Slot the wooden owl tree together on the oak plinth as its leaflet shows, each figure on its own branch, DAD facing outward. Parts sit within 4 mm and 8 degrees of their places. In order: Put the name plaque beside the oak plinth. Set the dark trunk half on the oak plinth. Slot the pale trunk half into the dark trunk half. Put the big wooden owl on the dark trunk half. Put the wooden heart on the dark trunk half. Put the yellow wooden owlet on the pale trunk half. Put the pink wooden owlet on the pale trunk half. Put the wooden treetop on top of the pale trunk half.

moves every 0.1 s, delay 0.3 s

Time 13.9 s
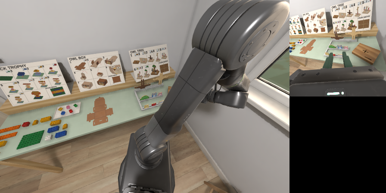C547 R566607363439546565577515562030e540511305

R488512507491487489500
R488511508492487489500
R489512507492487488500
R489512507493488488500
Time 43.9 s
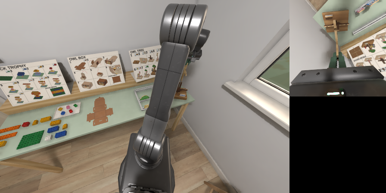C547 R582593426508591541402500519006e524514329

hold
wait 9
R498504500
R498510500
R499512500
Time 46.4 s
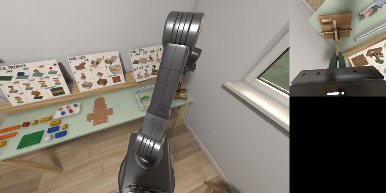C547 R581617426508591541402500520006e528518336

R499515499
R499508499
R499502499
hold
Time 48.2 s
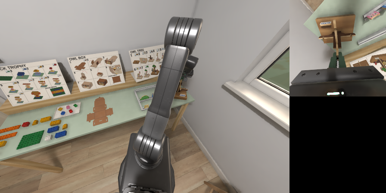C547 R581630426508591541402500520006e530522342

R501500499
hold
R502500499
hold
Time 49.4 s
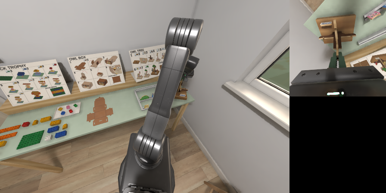C547 R583630426507591541402499520006e531522342

hold
hold
R499501499
R499500499
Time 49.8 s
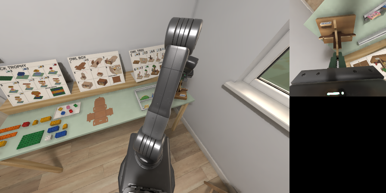C547 R582630426508591542402500520006e531522343

R498500500
hold
R497500500
R497500499
R497500499
R497500500
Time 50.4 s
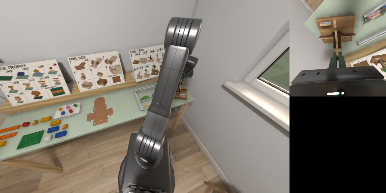C547 R582630426509591541402500520006e530522342

R497500500
hold
R500500499
R502501498
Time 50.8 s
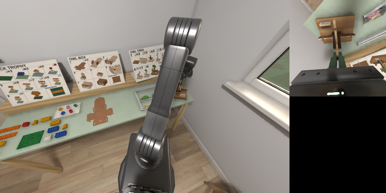C547 R581630427509591541402501520006e530522342

hold
hold
hold
R500502499
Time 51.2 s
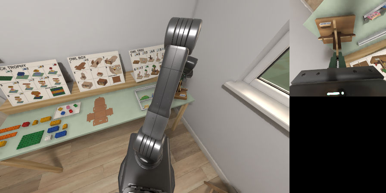C547 R581631426508591541402500520006e530522343

R500505499
R500507499
R499505499500500500525
R499503499
hold
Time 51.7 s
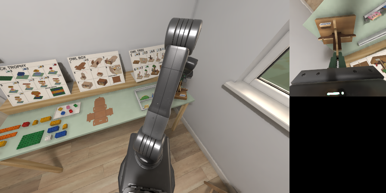C547 R582632426508591541402500520006e531523343

hold
hold
hold
R499497499
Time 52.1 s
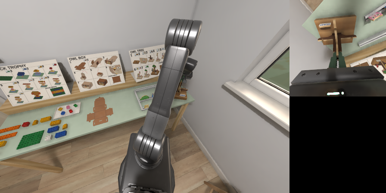C547 R582634426508591541402500520009e531523344

R499489499
R499480499
R495475498500502499500
R489475497500505500500
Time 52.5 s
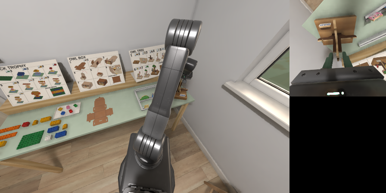C547 R581634426508591541402500520031e531523344

R479482495500510500500
R471492493500515500500
R466500493499517500500
R465505492499518500500
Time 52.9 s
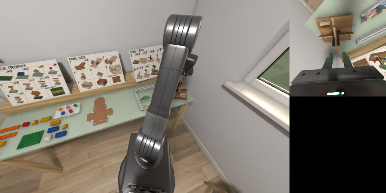C547 R579625426510591541403500523031e528520339

R465509491500518500500
R466510491500518501500
R466511491500518501500
R465513491500518501500
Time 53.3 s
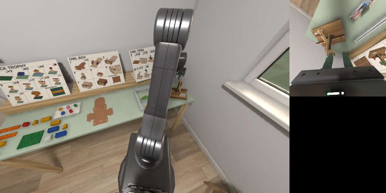C547 R566624423519591536411501546031e519516336

R465515491500518501500
R465517491500518501500
R465518491500518501500
R465519491500517501500
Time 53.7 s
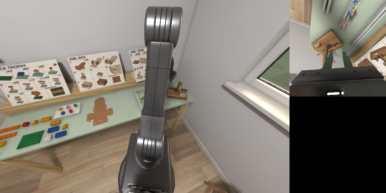C547 R551629419528591530426500568031e511516336

R466522490499517501500
R467524491499517501500
R473525493500514501500
R481523495500510501500
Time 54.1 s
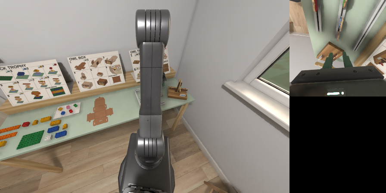C547 R536637416534592521447500585031e504518341

R491519496
R497514498
R500508499
hold
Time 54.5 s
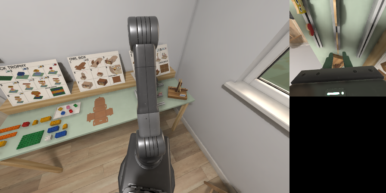C547 R525648413537592513465500594031e497523348

R501500499
hold
hold
hold
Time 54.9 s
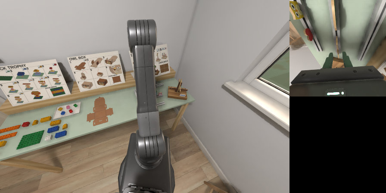C547 R524652413536592513466500594031e497525351

hold
hold
R501500499
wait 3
R500507499
R501516499501501500500
R501522499
R500522499500500500500
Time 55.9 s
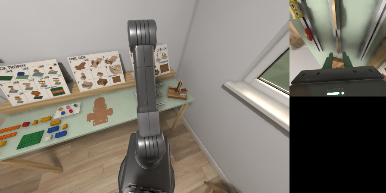C547 R524652413536592513466500594031e497525351

R500519499
R500514499
R500507499
hold
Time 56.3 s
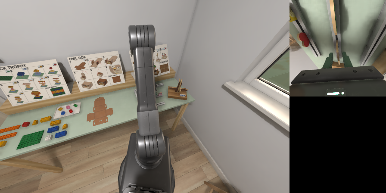C547 R524662413537592513467500594031e497529357

hold
R500499499500500500470
hold
hold
hold
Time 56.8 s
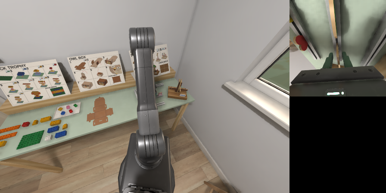C547 R524665413536592513467500594031e496532360

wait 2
R501498499
R501491499
R501483499
R502474499500498500500
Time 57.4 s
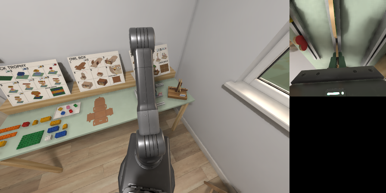C547 R524665413536592513467500594006e496532360

R506468502500496500500
R514465505500491500500
R521464508500486500500
R525468509500483500500
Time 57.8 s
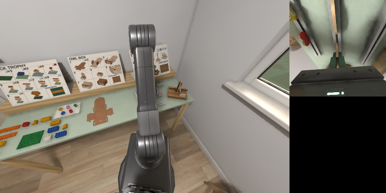C547 R525658413536592513466500594006e497528355

R526475510500482499500
R526481510501482499500
R525483510501482500500
R525486510500482500500
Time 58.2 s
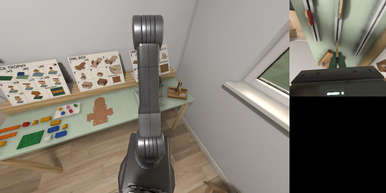C547 R532643416533592520449500586006e503520345

R525488510500482499500
R525490509500482499500
R525491509500482500500
R525493509500482500500
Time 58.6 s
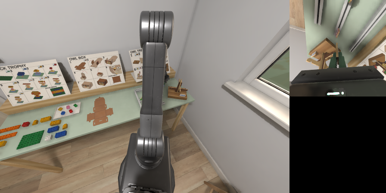C547 R544636421526592528427500569006e509518342

R524495509500482500500
R524498508500482500500
R523502508500483499500
R518507506500486499500
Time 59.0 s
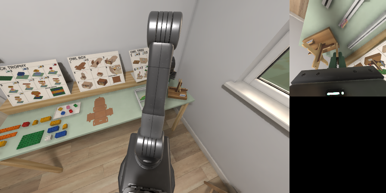C547 R554633425518592534412500547006e515519341

R512512504500490500500
R506513502500495500500
R502512500500498500500
R500507499
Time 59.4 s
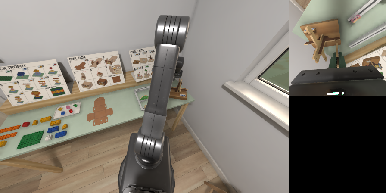C547 R564634429510592538403500524006e522521344

hold
hold
hold
R499499499
